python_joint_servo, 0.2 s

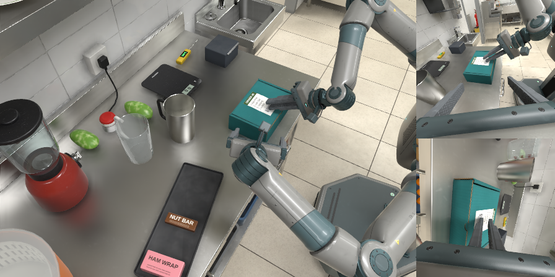R joints 126 -9 -109 104 -109 86 33, 608 138 104, 81 -11 -57, 57 -8 82, 14. L joints 106 70 -84 87 -39 82 -57, 585 365 184, 14 -80 -58, -99 -17 0, 128. Torso joints 546. Base. Camera 459 981 968, 27 -55 -79, -91 -42 -1
right.servo_j([2.204, -0.159, -1.896, 1.822, -1.908, 1.499, 0.570])
right.gripper.move(0.014)
left.servo_j([1.851, 1.228, -1.468, 1.514, -0.673, 1.430, -0.997])
left.gripper.move(0.128)
torso.move(0.546)
base.move(0.000, 0.000, 0.000)

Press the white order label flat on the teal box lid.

right.servo_j([2.189, -0.162, -1.905, 1.823, -1.917, 1.493, 0.580])
left.servo_j([1.850, 1.227, -1.468, 1.512, -0.673, 1.431, -0.998])
